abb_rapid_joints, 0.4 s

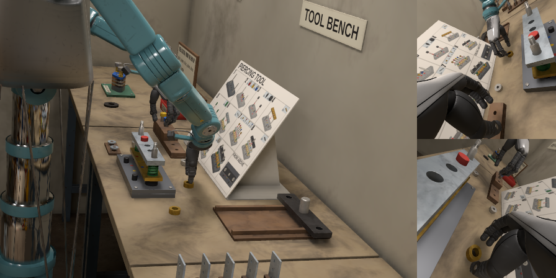R joints 37 28 -75 55 98 -29 -67, 421 -163 858, 0 0 -100, 42 91 0, 42, tips 15 18 125, 24 75 125, 6 75 125. L joints 37 31 -67 76 65 -37 -28, 437 115 934, 0 0 -100, -50 86 0, 34, tips 15 -22 124, 24 -71 125, 7 -71 125. Torso joints 549. Base. Camera -370 -1679 1520, 46 83 -31, 89 -44 12
T_ROB_R: MoveAbsJ [36.6,28.2,-74.7,55.4,97.8,-28.9,-66.5], vmax, fine, tool0;
T_ROB_R: g_MoveTo 41.5;
T_ROB_R: Set_thumb [15.2,18.4,124.5];
T_ROB_R: Set_index [24.0,74.9,125.3];
T_ROB_R: Set_middle [6.4,74.9,125.3];
T_ROB_L: MoveAbsJ [36.6,30.8,-67.1,76.0,64.7,-37.0,-27.6], vmax, fine, tool0;
T_ROB_L: g_MoveTo 33.9;
T_ROB_L: Set_thumb [15.4,-22.0,123.9];
T_ROB_L: Set_index [23.8,-70.8,125.1];
T_ROB_L: Set_middle [6.6,-71.2,125.4];
Set_torso [549.2];
Set_base [0.0,0.0,0.0];

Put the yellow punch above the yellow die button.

T_ROB_R: MoveAbsJ [34.5,23.6,-71.1,47.1,101.2,-29.7,-75.2], vmax, fine, tool0;
T_ROB_R: g_MoveTo 28.2;
T_ROB_R: Set_thumb [15.3,25.6,124.5];
T_ROB_R: Set_index [24.0,67.4,125.3];
T_ROB_R: Set_middle [6.4,67.4,125.3];
T_ROB_L: MoveAbsJ [36.6,30.8,-67.1,76.0,64.6,-37.0,-27.5], vmax, fine, tool0;
T_ROB_L: g_MoveTo 34.3;
T_ROB_L: Set_middle [6.5,-71.6,125.3];
